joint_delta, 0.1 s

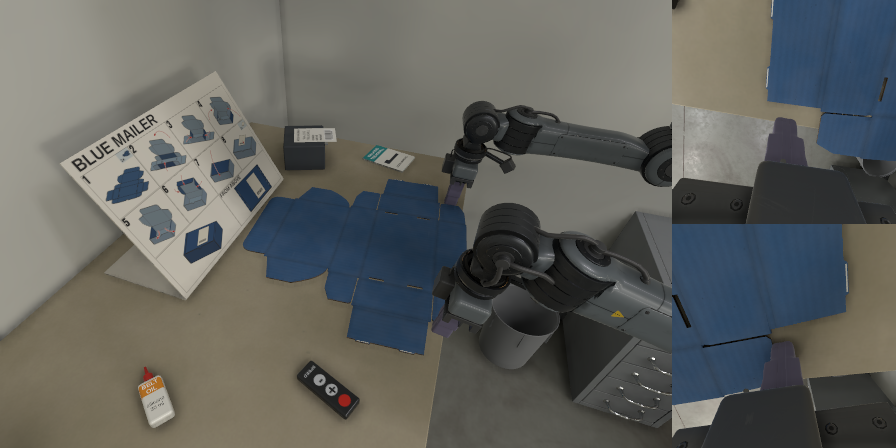R joints 4 0 -5 95 -3 -94 3, 470 -206 13, 8 0 -100, 8 -100 0, 0. L joints -2 1 -6 109 1 -97 6, 446 208 62, 17 -1 -98, 1 -100 1, 0. Torso joints 539. Base. Camera 499 599 582, 24 -71 -66, -94 -33 2

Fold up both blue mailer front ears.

R490502473510518499535500 L499500501501500500499501 B500500500
